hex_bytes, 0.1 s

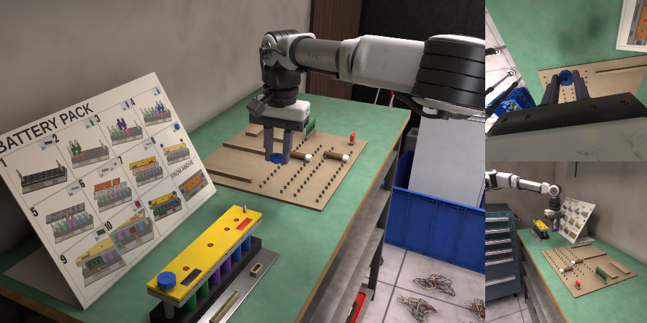R 73 433 876, -1 100 1, -92 -1 39, 26. Base. Camera 557, 0 45 89, 100 0 0

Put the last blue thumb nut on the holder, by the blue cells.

96B8587CF7FA7F3665D81800800800
